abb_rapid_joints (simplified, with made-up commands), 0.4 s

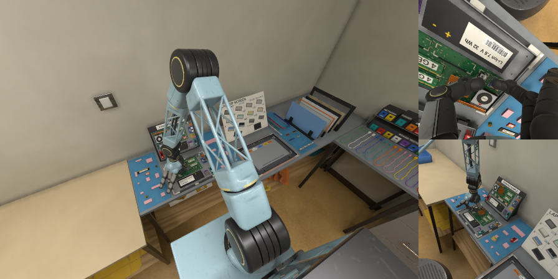R joints 2 47 15 120 -35 17 -80, 592 108 27, -1 2 -100, -53 85 2, 13, tips 0 -19 158, 30 122 159, 0 17 160, -30 121 160. Torso joints 563. Base. Camera 12 167 935, 62 -30 -72, -44 -90 0
MoveAbsJ [1.5,47.1,14.7,119.8,-34.6,17.5,-80.0], v10, fine, tool0;
g_MoveTo 13.1;
Set_thumb [0.0,-19.2,157.9];
Set_index [30.3,122.0,159.5];
Set_middle [0.0,17.2,160.1];
Set_ring [-30.3,121.0,160.4];
Set_torso [563.4];
Set_base [0.0,0.0,0.0];

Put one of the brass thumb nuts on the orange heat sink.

MoveAbsJ [-3.1,48.3,18.7,118.4,-36.4,19.9,-82.2], v300, fine, tool0;
g_MoveTo 14.7;
Set_thumb [0.0,-19.8,157.8];
Set_index [30.3,125.9,155.5];
Set_middle [0.0,18.2,160.2];
Set_ring [-30.3,125.0,156.8];
